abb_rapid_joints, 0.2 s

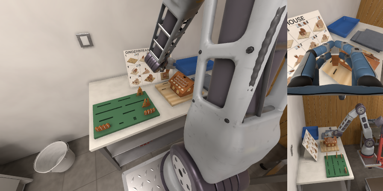R joints 7 13 134 65 -47 57, 789 -230 247, 55 -74 -40, -80 -60 1, 0, tips 18 -8 146, 18 5 146, -18 16 146, -18 -17 146. Torso joints 406. Base. Camera 290 159 531, 67 -27 -69, -38 -93 0
MoveAbsJ [7.0,12.7,134.2,64.8,-47.1,56.8], vmax, fine, tool0;
g_MoveTo 0.0;
Set_thumb [18.5,-8.1,145.8];
Set_index [18.4,5.0,146.1];
Set_middle [-18.4,16.0,146.2];
Set_ring [-18.4,-16.8,146.2];
Set_torso [405.6];
Set_base [0.0,0.0,0.0];

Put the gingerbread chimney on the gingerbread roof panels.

MoveAbsJ [7.2,15.4,132.2,69.9,-56.6,53.7], vmax, fine, tool0;
Set_thumb [18.5,-6.0,144.9];
Set_index [18.4,1.2,144.0];
Set_middle [-18.4,11.9,144.9];
Set_ring [-18.4,-12.3,144.7];
Set_base [-0.1,0.0,0.0];
